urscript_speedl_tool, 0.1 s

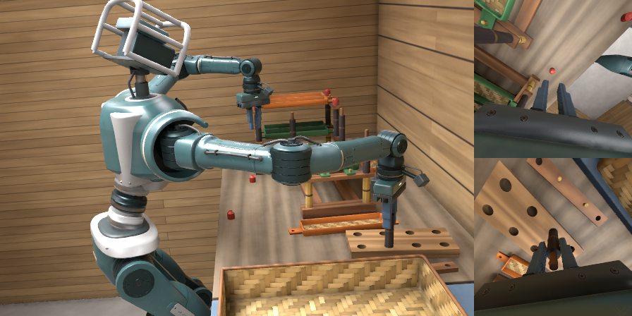R 349 581 1148, 0 100 -1, -57 0 -82, 25. L 30 449 1712, 0 100 0, -90 0 -43, 18. Base. Camera 1478, -2 31 95, 100 8 0

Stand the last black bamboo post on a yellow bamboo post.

speedl(in_tool([0.000, 0.000, 0.000, 0.00, 0.00, 0.00]), a=5) # right
rq_move(255) # right
speedl(in_tool([0.000, 0.000, 0.000, 0.00, 0.00, 0.00]), a=5) # left
rq_move(213) # left
set_base([0.000, 0.000, 0.00])
